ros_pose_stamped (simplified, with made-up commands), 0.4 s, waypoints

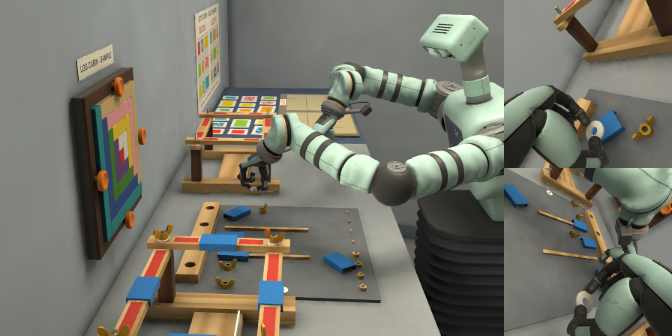R 512 97 148, 0 0 -100, 74 67 0, 11, tips 15 22 91, 15 54 92, 5 38 54. L 682 178 84, 0 0 -100, -89 45 -1, 10, tips 15 -23 91, 15 -53 91, 5 -37 54. Base. Camera 575 1534 625, 8 -94 -33, -100 -8 0
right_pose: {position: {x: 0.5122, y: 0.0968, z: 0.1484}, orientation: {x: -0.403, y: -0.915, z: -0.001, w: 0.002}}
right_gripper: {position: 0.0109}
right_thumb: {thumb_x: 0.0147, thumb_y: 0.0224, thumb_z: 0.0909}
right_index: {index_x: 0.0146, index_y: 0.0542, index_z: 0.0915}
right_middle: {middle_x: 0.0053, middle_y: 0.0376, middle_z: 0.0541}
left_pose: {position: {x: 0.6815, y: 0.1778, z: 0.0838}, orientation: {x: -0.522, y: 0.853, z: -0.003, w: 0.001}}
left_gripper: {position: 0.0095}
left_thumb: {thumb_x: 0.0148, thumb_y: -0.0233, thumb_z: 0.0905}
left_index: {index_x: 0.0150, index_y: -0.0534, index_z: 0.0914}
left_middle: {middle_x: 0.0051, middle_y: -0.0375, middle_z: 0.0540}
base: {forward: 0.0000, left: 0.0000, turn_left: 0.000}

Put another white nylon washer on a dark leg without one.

right_pose: {position: {x: 0.5991, y: -0.0162, z: 0.1765}, orientation: {x: -0.464, y: -0.886, z: -0.001, w: 0.001}}
right_gripper: {position: 0.0000}
right_thumb: {thumb_x: 0.0147, thumb_y: 0.0252, thumb_z: 0.0890}
right_index: {index_x: 0.0154, index_y: 0.0487, index_z: 0.0891}
right_middle: {middle_x: 0.0053, middle_y: 0.0377, middle_z: 0.0540}
left_pose: {position: {x: 0.7085, y: 0.1377, z: 0.1370}, orientation: {x: -0.542, y: 0.840, z: -0.003, w: 0.002}}
left_gripper: {position: 0.0000}
left_thumb: {thumb_x: 0.0151, thumb_y: -0.0262, thumb_z: 0.0886}
left_index: {index_x: 0.0156, index_y: -0.0495, index_z: 0.0897}
left_middle: {middle_x: 0.0051, middle_y: -0.0375, middle_z: 0.0539}
base: {forward: 0.0002, left: -0.0002, turn_left: 0.000}
